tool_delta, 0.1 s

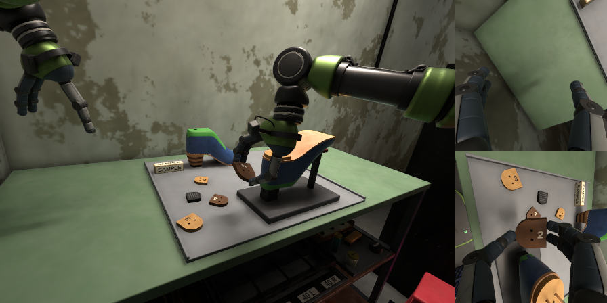R 64 201 466, -46 84 28, -44 -49 75, 48, tips 0 -34 145, 12 32 146, -12 32 146. L -365 114 469, -15 97 20, 98 18 -13, 126, tips 0 75 145, 12 -74 147, -12 -74 147. Base. Camera 342, 3 33 94, 100 -9 0

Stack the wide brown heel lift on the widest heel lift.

R499508481502498545486t500508499i500492499m500494499 L500500500 B500500500
